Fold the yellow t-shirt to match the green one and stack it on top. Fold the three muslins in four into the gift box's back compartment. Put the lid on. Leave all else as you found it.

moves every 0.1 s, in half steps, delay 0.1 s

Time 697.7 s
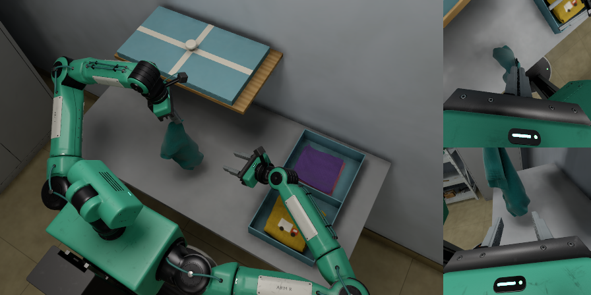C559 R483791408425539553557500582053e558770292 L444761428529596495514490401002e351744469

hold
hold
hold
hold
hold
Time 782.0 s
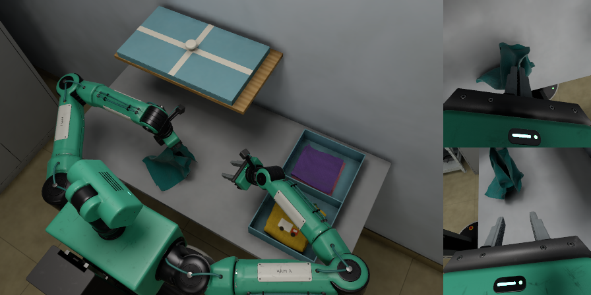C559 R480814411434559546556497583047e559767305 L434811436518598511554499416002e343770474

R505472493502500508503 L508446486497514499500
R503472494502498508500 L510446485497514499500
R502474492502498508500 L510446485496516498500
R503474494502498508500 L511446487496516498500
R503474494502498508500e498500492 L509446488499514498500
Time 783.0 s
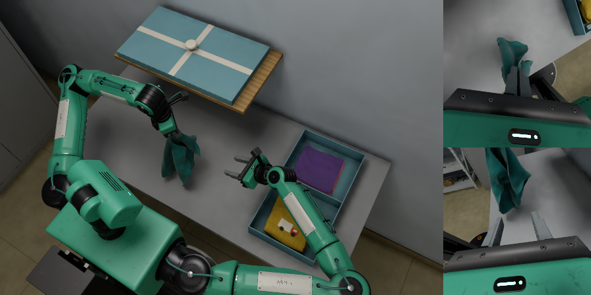C559 R483800408426547548554500584053e558769296 L440783429524597501528495404002e350757473

R504476495503498505500 L511446491501518497500
R501476495503498505500 L511446491500518496500
R501478495505498504503 L510446494500516496500
R501480495505498504500 L510448494500516496500e515478494
R501480495503498505500 L509452492500516496500
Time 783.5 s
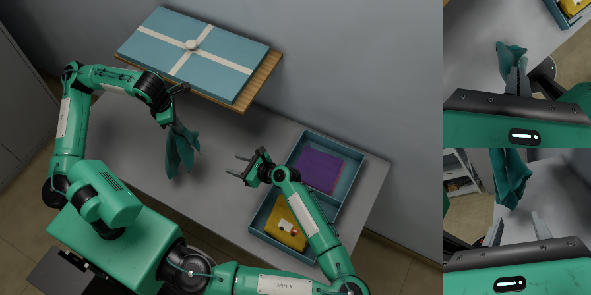C559 R484795407423542547552500585055e558770293 L444768428527596497511494401002e355752472

R501484497 L506462494501512497500
R499488498501500502500 L505472497501508497500
L502484499
L497496499500502500500
hold
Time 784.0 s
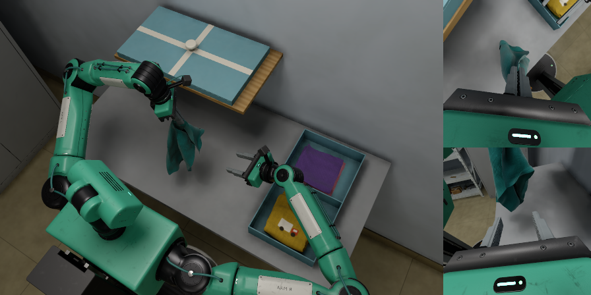C559 R485791406421539548552500586056e558771292 L446759427529596495501494400002e358748470

hold
L497498499
hold
R496498500
hold
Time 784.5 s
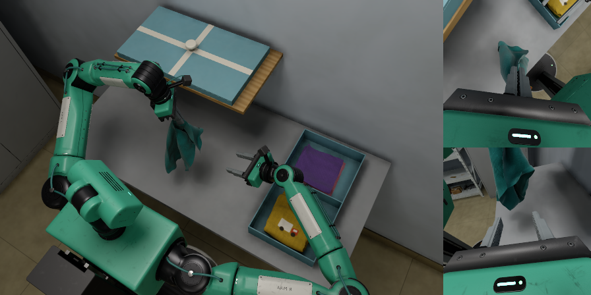C559 R485791406421539548552500586056e558771292 L446759427528596495501494400002e358748470

R496498500
hold
hold
hold
hold
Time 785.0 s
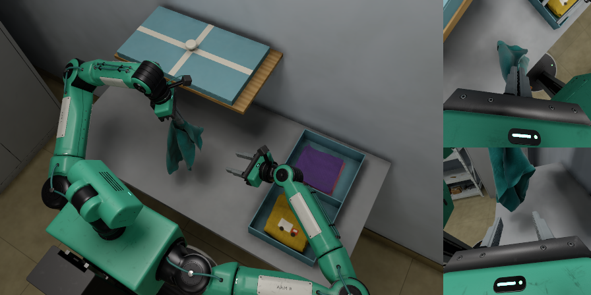C559 R485791406421539548552500586056e558771292 L446759427528596495501494400002e358748470

hold
hold
hold
hold
hold
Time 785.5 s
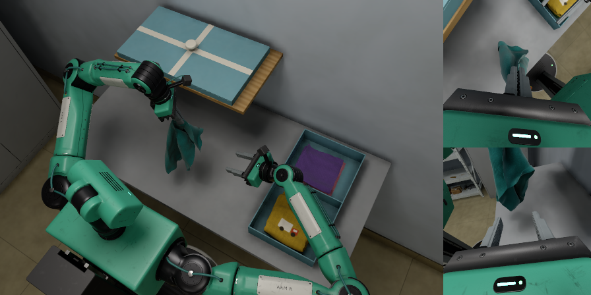C559 R485791406421539548552500586056e558771292 L446759427528596495501494400002e358748470

hold
hold
hold
hold
hold
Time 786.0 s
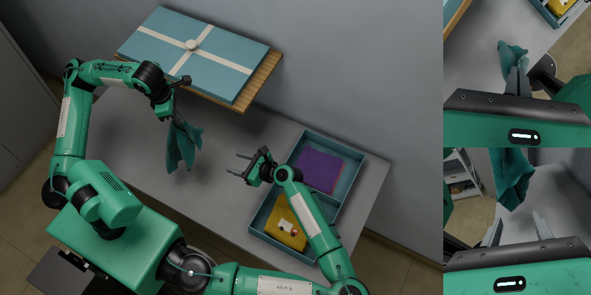C559 R485791406421539548552500586056e558771292 L446759427528596495501494400002e358748470

hold
hold
hold
hold
L499498498497500495500
L498498497491502489500
